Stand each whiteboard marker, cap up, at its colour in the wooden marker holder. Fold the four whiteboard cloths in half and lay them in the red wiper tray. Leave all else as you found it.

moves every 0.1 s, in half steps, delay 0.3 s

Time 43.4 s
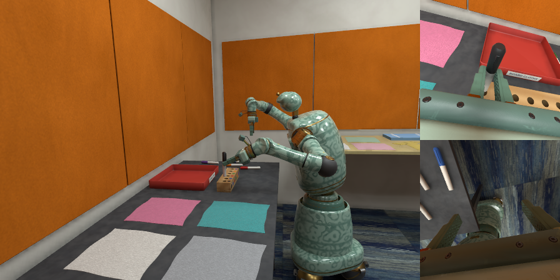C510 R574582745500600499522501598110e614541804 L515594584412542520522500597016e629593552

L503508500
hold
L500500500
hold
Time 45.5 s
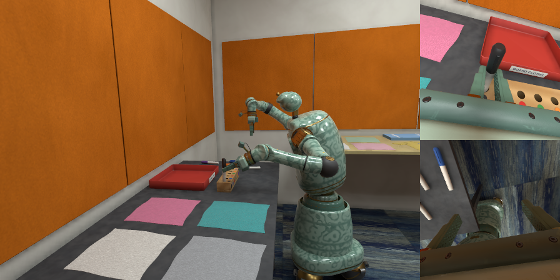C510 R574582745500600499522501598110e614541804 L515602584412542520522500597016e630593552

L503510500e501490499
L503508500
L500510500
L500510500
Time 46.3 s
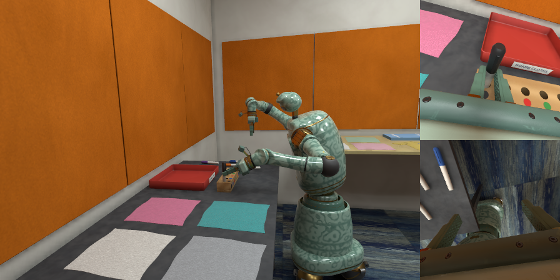C510 R574582745500600499522501598110e614541804 L514607584412542520522500597016e631593552

L501508499
L501508499
L500500500
hold
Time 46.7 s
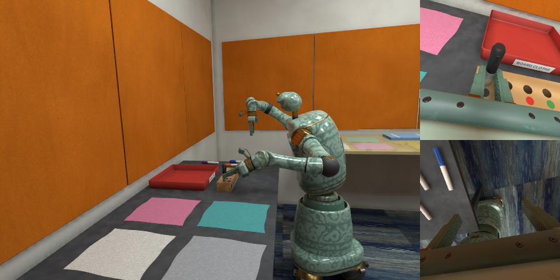C510 R574582745500600499522501598110e614541804 L515610584412542520522500597016e632593552

hold
hold
hold
hold
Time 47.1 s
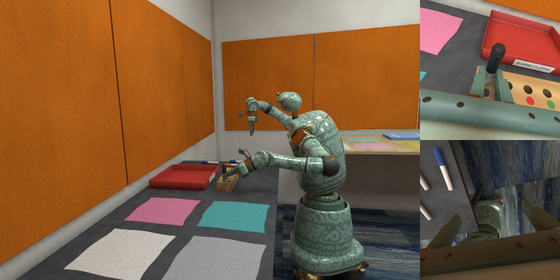C510 R574582745500600499522501598110e614541804 L514610584412542520522500597016e632593552

L501500499500500500516
hold
hold
hold
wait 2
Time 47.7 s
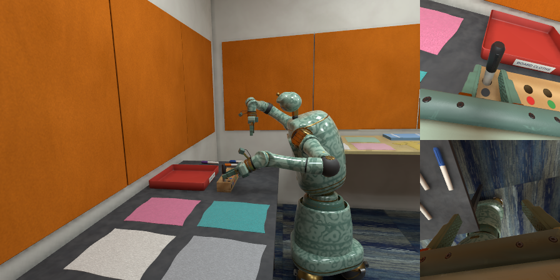C510 R574582745500600499522501598110e614541804 L515610584412542520522500597032e632593552

L507496499
L517494497
L530490493
L542484491500500500504
L552472498499500496500e544506507
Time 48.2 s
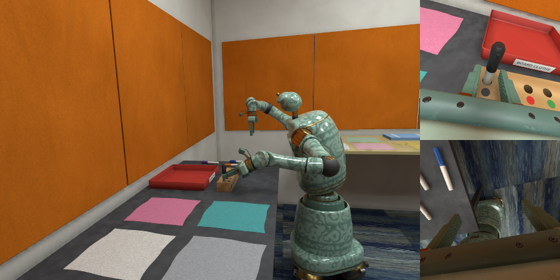C510 R574582745500600499522501598110e614541804 L515610584412542520522500597032e632593552

L554464511499500490507e533496504
L547464535496500482500e508480494
L538470558494500475503e476464487
L533476569493500470500e452456483
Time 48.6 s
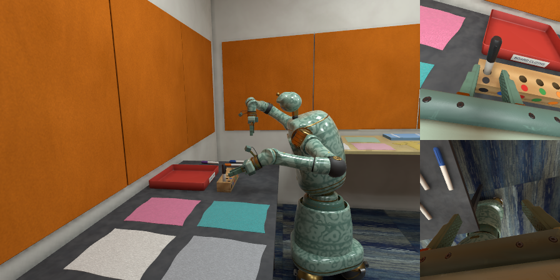C510 R574582745500600499522501598110e614541804 L524606583412543520522500598036e641594553

Re500500500 L531480571493500470500e436452487
Re499502499 L528486571493500470500e425454490
L527490575494500469500
L526496576494500469500
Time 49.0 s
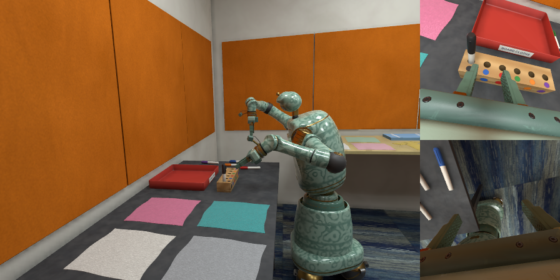C510 R574582745500600499522501598110e614541804 L533599594421558518522500598042e637587552

L526500579491502469500
L523504579493502470500
L519504581493500470500
L514504579491500472500
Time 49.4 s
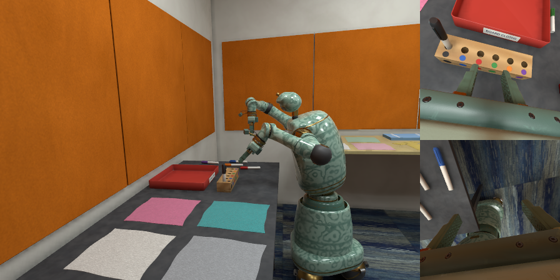C510 R574582745500600499522501598110e614541804 L539597610436576514521500598042e619577551

L513504581493502473500e394458558
L511504579494502472500
L510502581493502473500
L507502581494502475500
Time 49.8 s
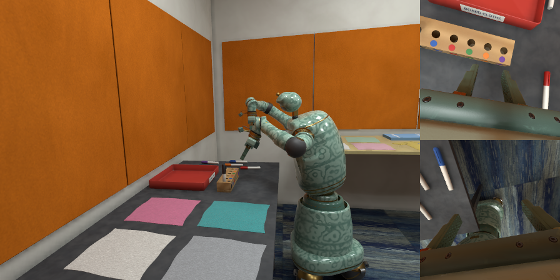C510 R574582745500600499522500598110e614541804 L542597625452587510522500598042e593570559

L506502579494502475500
L506504579496502476500
L506502579494502477500
L506502579494502477500
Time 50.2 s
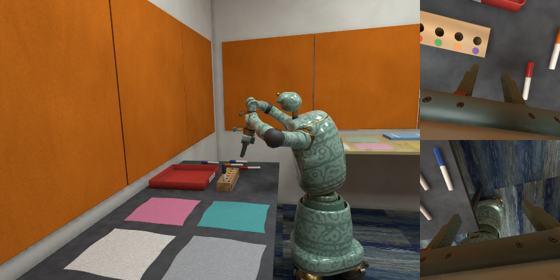C510 R574582745500600499522501598110e614541804 L544598646474596506524501597042e574560574

L504502581494502477500
L506506579494502477500
L504506578496502479500
L503510579496500479500
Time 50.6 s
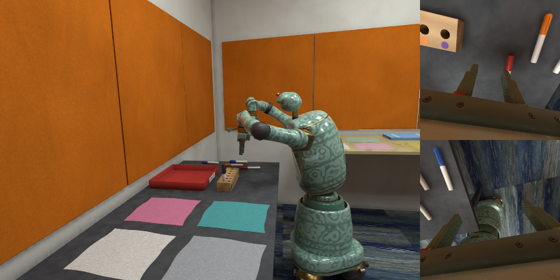C510 R574582745500600499522500598110e614541804 L544599661491600502525501597042e561554593

L502514578496500479500
L500520576496502482500
L500522576496502482500e489524591
L499524575496502482500
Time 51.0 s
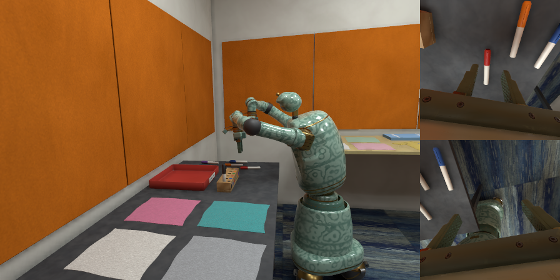C510 R574582745500600499522500598110e614541804 L545601681511599496526501597042e555552614

L497526574497502483500
L495528574496502484500e506550596
L496526572496502484500e510590600
L494524557499500487500e516592586
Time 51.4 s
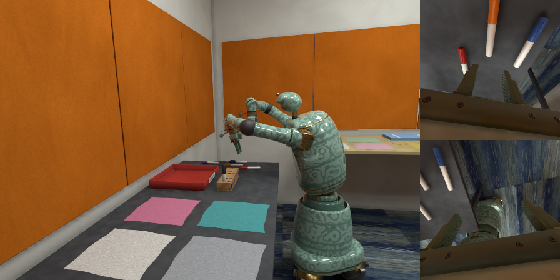C510 R574582745500600499522501598110e614541804 L545606699526596492527501596042e552556635

L493520533500498494500e516560552
Le506524517
hold
hold
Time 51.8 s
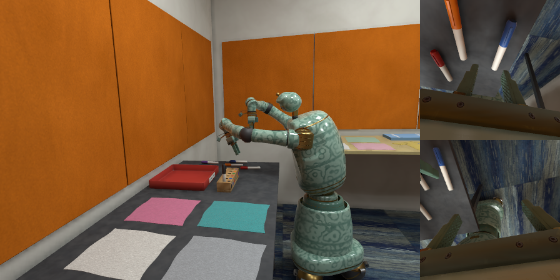C510 R573582746500600499522501598110e614541804 L543612714538592489528500596042e555571656

L500500500500500500500
hold
hold
hold
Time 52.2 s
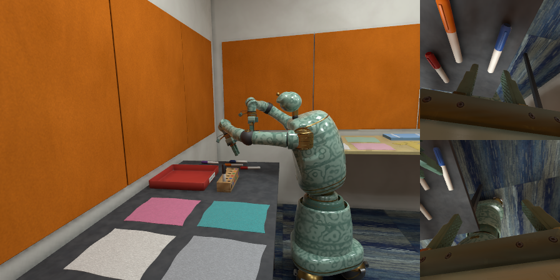C510 R573582745500600499522501598110e614541804 L543613715538592489528500596042e556574659

hold
L501498499
hold
L500498497
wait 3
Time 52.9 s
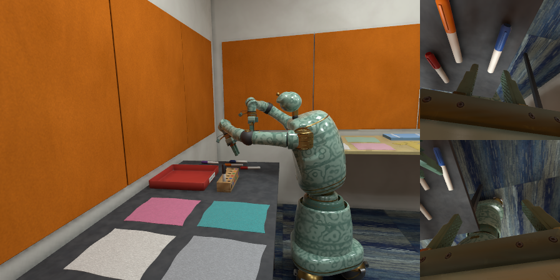C510 R574582745500600499522501598110e614541804 L543613715538592489528500596042e556574659

L501504504
L503512508e503502508
L504526513
L503534514501502501497
L503530508
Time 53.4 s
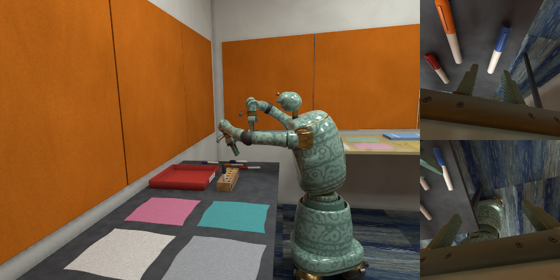C510 R574582745500600499522501598110e614541804 L543614716538592489528500596042e556574659

L501520501
L500508500
hold
hold
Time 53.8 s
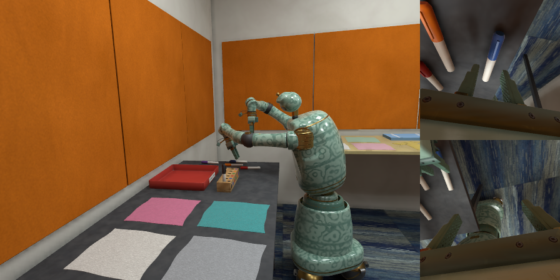C510 R574582746500600499522501598110e614541804 L543620718538592489529500596039e557578661

hold
hold
L501500499
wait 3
L501500499500500500497
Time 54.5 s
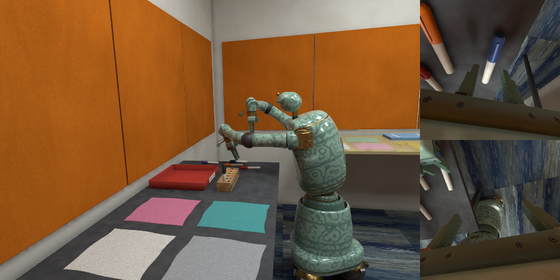C510 R574582745500600499522501598110e614541804 L543621718537592489529500596039e557579661

L501504499
L501510501
L501510501
L501510499
L501510499
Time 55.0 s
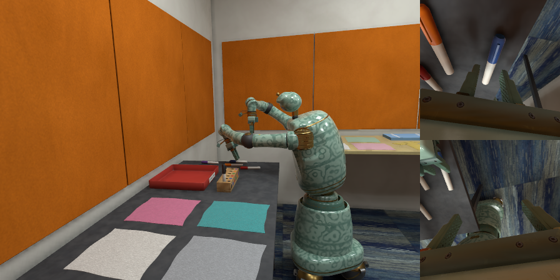C510 R574582745500600499522501598110e614541804 L543622718537592489529500596036e557579661

L500508500
L501506501
L503506500
L501506499
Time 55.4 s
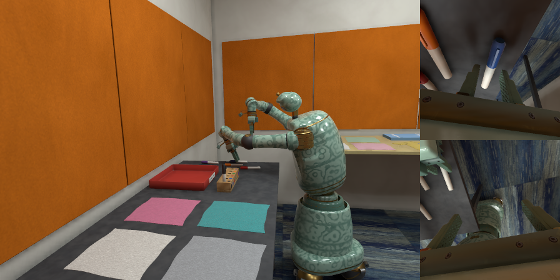C510 R574582745500600499522501598110e614541804 L543625718538592489528500596036e557581661

L500504500
L500502500
L501502499
L501504499
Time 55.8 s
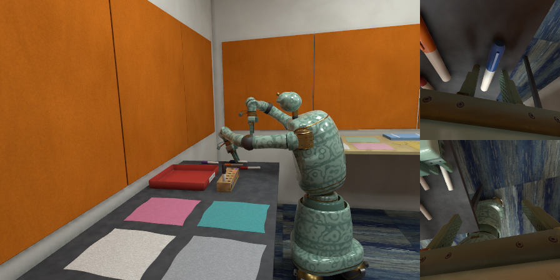C510 R574582745500600499522501598110e614541804 L543626718537592489529500596036e557582661

L503504500
L501502501
L501498499
hold
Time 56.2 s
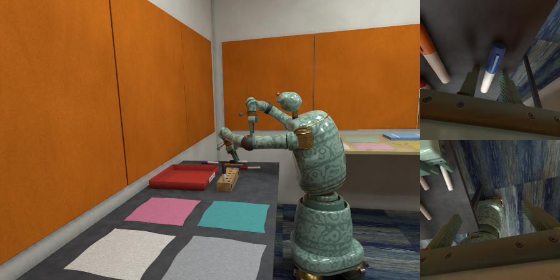C510 R574582745500600499522501598110e614541804 L543627718537592489529500596036e557583661

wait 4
L501498501500500500494
L501496501500500500464
hold
hold
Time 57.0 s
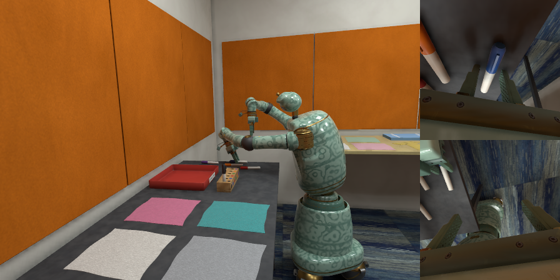C510 R574582745500600499522501598110e614541804 L543627718537592489529500596036e557583661

hold
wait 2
L501492496501500501500
L501484493501500504500
L503472489501498507500
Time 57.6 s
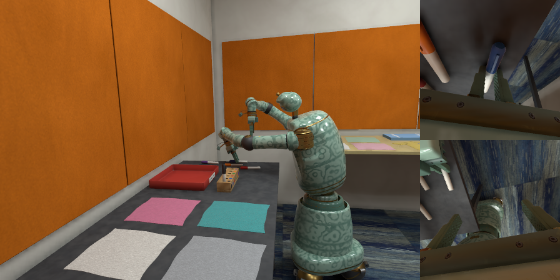C510 R574582745500600499522501598110e614541804 L543627718538592489529500596016e557582661

L504460482504498510500
L503448469506498517500
L503444458506498520500
L501448445507498524500
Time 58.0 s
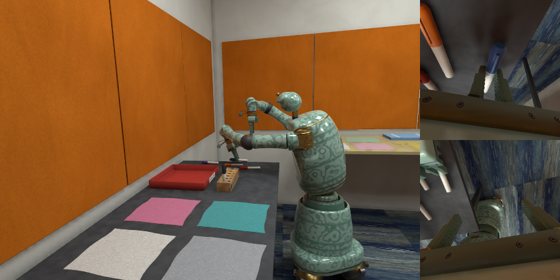C510 R574582745500600499522501598110e614541804 L543624717535593490528500596016e555581658

L498456436507498527500e484482417
L497462429507500527500e490488417
L496468428506500525500
L494470426506498525500
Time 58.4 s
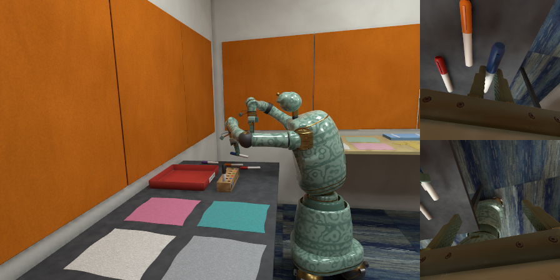C510 R574582746500600499522501598110e614541804 L544611706516599496526499596016e551574643

L494472426507498524500
L493474425507498524500e510498417
L490476422506498525500e514504418
L487482422506498525500
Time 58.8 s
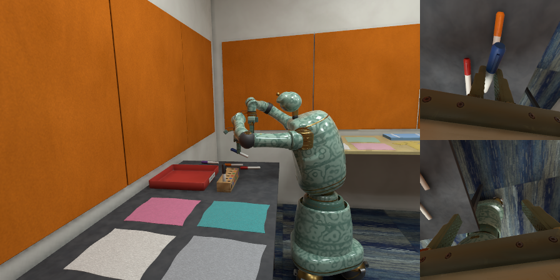C510 R574582745500600499522501598110e614541804 L543604690496600502526499597016e550571624

L487484422506500525500
L486486421506500525500
L481488422506498525500e537526421
L477490424507498527500e542536424
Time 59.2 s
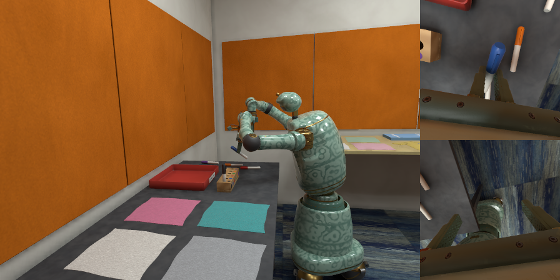C510 R574582745500600499522501598110e614541804 L541600673477597507525499597016e553572605

L477494424507498527500e549540425
L476496425507498527500
L474496424507498527500
L474496424507498527500
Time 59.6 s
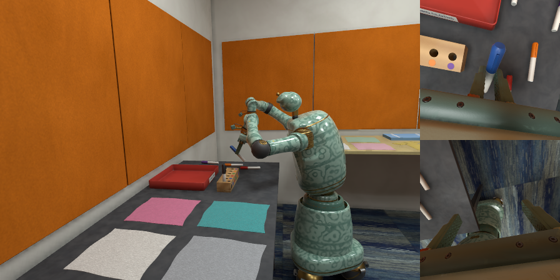C510 R574582745500600499522501598110e614541804 L537598658460591511524499597016e562577587

L474496424507498527500
L476496422507498527500
L477494421507498527500
L477494427506500525500
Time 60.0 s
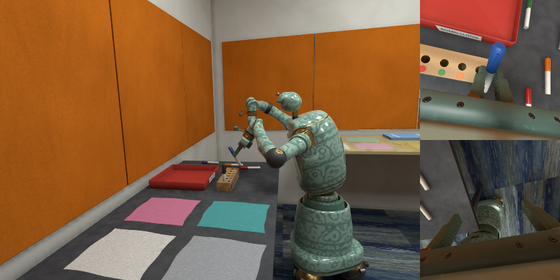C510 R574582745500600499522501598110e614541804 L532597641442580515523499597016e577586570

L476492431506500525500
L477492429506500525500e610382486
L477494424507500524500
L476498422507500524500
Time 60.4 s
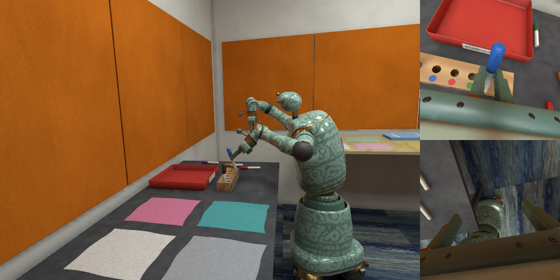C510 R574582745500600499522501598110e614541804 L526596624427567517522500598016e603574554

L477502427507500524500
L480508438507500518500
L484510453504500513500
L489510469503498508500
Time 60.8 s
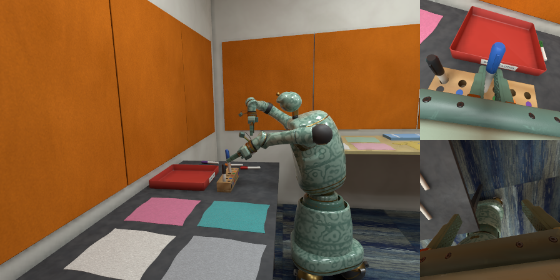C510 R574582745500600499522501598110e614541804 L520595605415549520523501597016e623556553

L494506480501498504500
L499502490500500503500
hold
hold
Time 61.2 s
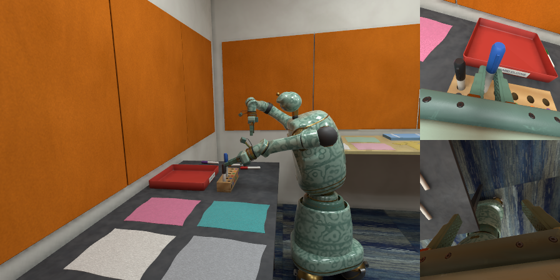C510 R574582745500600499522501598110e614541804 L517598596411540521523500597016e628558552

hold
L500498500
L499500496
L499502496
L500504497
L501504499
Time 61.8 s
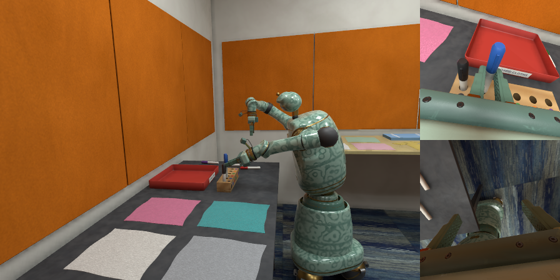C510 R574582745500600499522501598110e614541804 L517598595410539521523500597016e629559552

L500506500
L500506500
L500506500
L501506501
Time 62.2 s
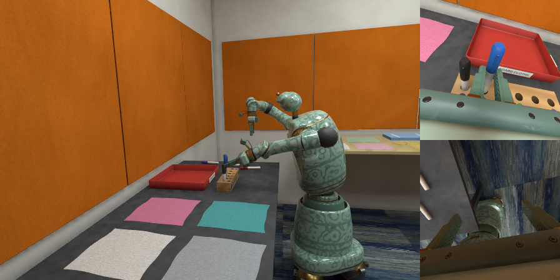C510 R574582745500600499522501598110e614541804 L517599594410539521523500597016e629559552

L501506501
L503506500
L501510499
L500510500
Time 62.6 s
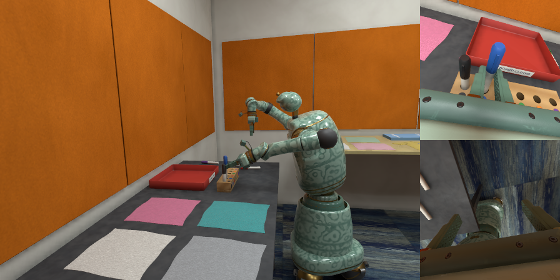C510 R574582745500600499522501598110e614541804 L517600594410539521523500597016e628561552

L500510500
L503510500
L503510500
L500508500
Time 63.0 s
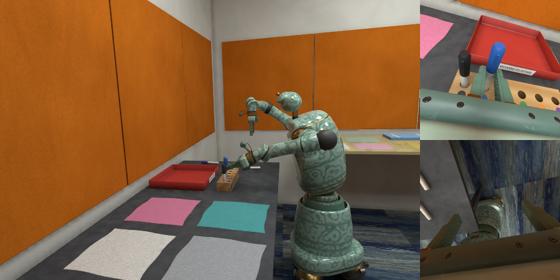C510 R574582745500600499522501598110e614541804 L517603594410539521523500597016e628562551

L500510500
L501510501
L501510499
L501510499
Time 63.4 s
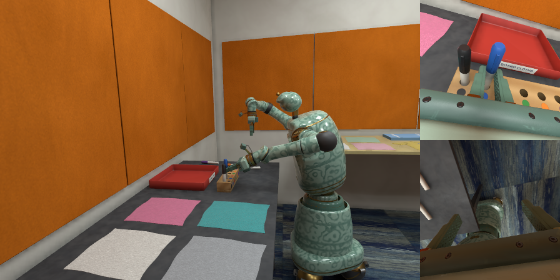C510 R574582745500600499522501598110e614541804 L517605594410539521523500597016e627564551

L500508500
L500508500
L503506500
L503506500
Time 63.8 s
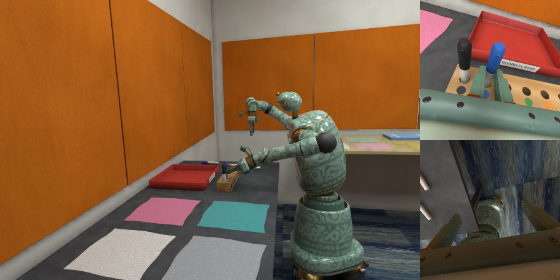C510 R574582745500600499522501598110e614541804 L517608594410539521523500597016e627565551

L500498500
hold
hold
hold
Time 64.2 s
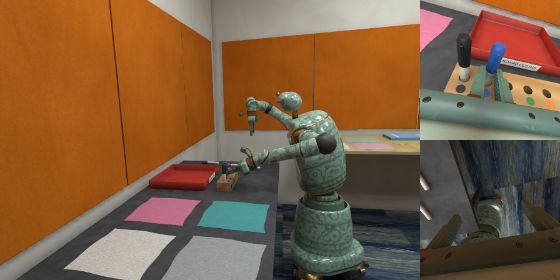C510 R574582745500600499522501598110e614541804 L517609594410539521523500597016e627566551

hold
hold
L503500500500500500513
hold
hold
